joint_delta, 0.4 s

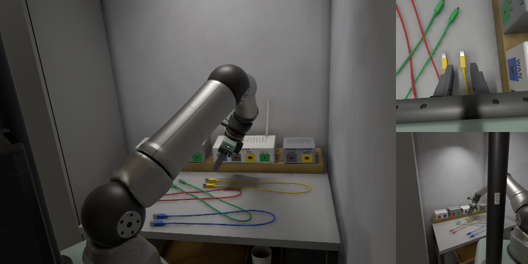R joints -5 60 34 72 0 60 -103, 558 351 72, -32 40 -86, 78 63 0, 26. Torso joints 515. Base. Camera -162 -590 621, 54 77 -34, 80 -60 -10

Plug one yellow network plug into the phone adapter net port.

R497507498501499491501500 B500500500
